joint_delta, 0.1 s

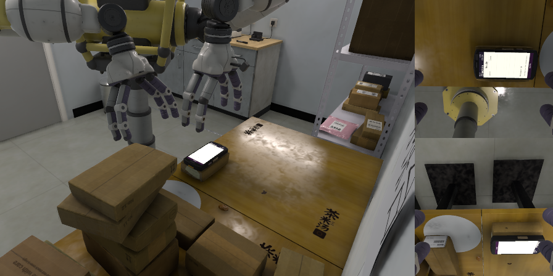R joints 98 7 -90 118 -101 74 148, 462 175 160, 21 31 -93, -83 56 0, 189, tips 29 -107 235, 29 107 235, -29 107 234, -29 -107 235. L joints -22 125 28 139 -66 67 25, 419 399 195, 0 0 -100, 83 -56 0, 195, tips 30 110 235, 29 -110 235, -29 -110 235, -29 110 234. Torso joints 555. Camera 1290 417 591, -87 -3 -50, -6 100 4

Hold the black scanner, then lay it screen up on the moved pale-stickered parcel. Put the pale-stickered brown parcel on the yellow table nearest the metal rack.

done
